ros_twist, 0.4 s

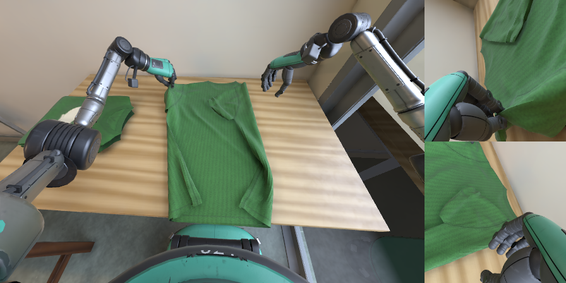R 590 -181 947, -1 -1 -100, 70 71 -1, 31, tips 15 24 124, 21 70 125, 4 70 125, -13 70 122, -28 73 109. L 717 227 877, 43 5 -90, -22 98 -5, 0, tips 17 -40 125, 22 -54 127, 4 -46 125, -13 -47 122, -28 -49 109. Base. Head 3 46. Camera 148 4 1252, 57 4 -82, 5 -100 -1

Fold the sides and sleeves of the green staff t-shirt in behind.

right_twist: {linear: {x: 0.000, y: 0.000, z: 0.000}, angular: {x: 0.00, y: 0.00, z: 0.00}}
right_gripper: {position: 0.031}
right_thumb: {thumb_x: 0.000, thumb_y: 0.000, thumb_z: 0.000}
right_index: {index_x: 0.000, index_y: 0.000, index_z: 0.000}
right_middle: {middle_x: 0.000, middle_y: 0.000, middle_z: 0.000}
right_ring: {ring_x: 0.000, ring_y: 0.000, ring_z: 0.000}
right_little: {little_x: 0.000, little_y: 0.000, little_z: 0.000}
left_twist: {linear: {x: -0.001, y: -0.070, z: 0.064}, angular: {x: 0.00, y: 0.00, z: -0.03}}
left_gripper: {position: 0.000}
left_thumb: {thumb_x: 0.000, thumb_y: 0.000, thumb_z: 0.000}
left_index: {index_x: 0.000, index_y: 0.000, index_z: 0.000}
left_middle: {middle_x: 0.000, middle_y: 0.000, middle_z: 0.000}
left_ring: {ring_x: 0.000, ring_y: 0.000, ring_z: 0.000}
left_little: {little_x: 0.000, little_y: 0.000, little_z: 0.000}
cmd_vel: {linear: {x: 0.000, y: 0.000}, angular: {z: 0.000}}
head: {pan: 0.00, tilt: 0.00}
